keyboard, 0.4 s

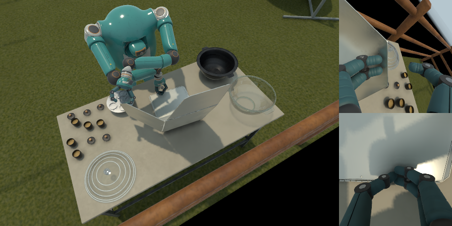R -62 1164 901, 13 98 -13, -92 8 -38, 0, tips 0 -6 142, 12 6 144, -12 4 142. L -272 847 578, -17 42 -89, -80 -59 -13, 46, tips 0 32 129, 12 -31 130, -12 -31 130. Base. Camera 1185, 0 85 52, 100 0 0

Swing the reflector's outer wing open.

L> a3 f1 s5
